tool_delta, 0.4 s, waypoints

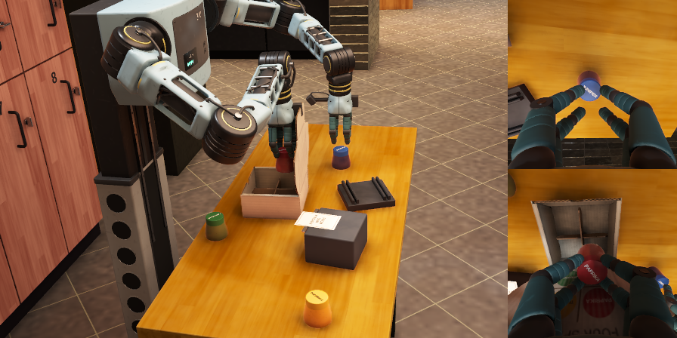R 29 647 1429, 6 100 2, 23 -4 97, 21, tips 19 -19 130, 19 18 130, -19 18 130, -19 -18 130. L 190 700 1609, 2 100 7, 20 -7 98, 20, tips 19 18 131, 19 -18 131, -19 -18 131, -19 18 131. Base. Camera 791, -3 44 90, 100 8 0

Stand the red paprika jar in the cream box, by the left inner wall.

R495514514496498498485t500513496i500478491m500481492r500521491 L500500500500500500501t500500500i500499500m500500500r500500500 B500500500
